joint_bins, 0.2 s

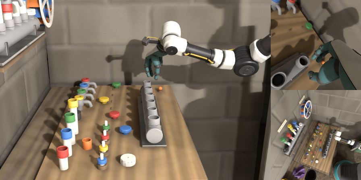R joints 22 39 88 3 -95 66, 460 -566 129, 0 0 -100, 26 -96 0, 31, tips 15 24 125, 23 69 125, 6 70 125, -10 40 66, -21 39 60. Torso joints 357. Base. Camera 829 784 552, -20 -92 -33, -98 21 0

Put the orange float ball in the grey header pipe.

114 144 118 142 142 144 81 128 128 128 128 128 128 128 128 128 128 128 128 128 128 128 128 128 128 128
